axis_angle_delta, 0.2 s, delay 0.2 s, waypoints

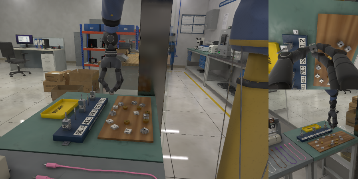R -246 -850 96, 0 0 -100, 21 98 0, 9, tips 0 -20 176, 15 18 178, -15 5 176. Base. Camera 629 -837 373, -94 12 -31, 12 99 3

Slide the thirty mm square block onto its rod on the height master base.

position: 5.2 -9.3 4.0; rotation: 0.01 0.00 -1.00 13.4; gripper: 0.0; thumb: 0.0 1.3 -0.5; index: 0.0 -1.5 -0.6; middle: 0.0 -0.5 -0.2
base: 0.0 0.0 0.1
